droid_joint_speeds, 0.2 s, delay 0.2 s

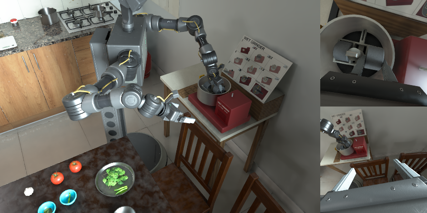R joints 76 118 -57 120 -47 34 -99, 356 -531 501, 68 44 -59, 58 -81 5, 110. L joints 98 -10 -125 73 -67 -4 26, 614 41 203, 35 21 -91, 53 -85 0, 45. Torso joints 801. Base. Camera 296 -1383 1314, -4 74 -67, 100 4 -1

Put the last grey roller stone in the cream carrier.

[0.00, 0.00, -0.02, 0.00, 0.01, -0.01, -0.01, 0.00, -0.11, 0.02, 0.07, -0.08, -0.05, -0.10, -0.08, 0.68, 0.005, 0.000, 0.000, 0.00]
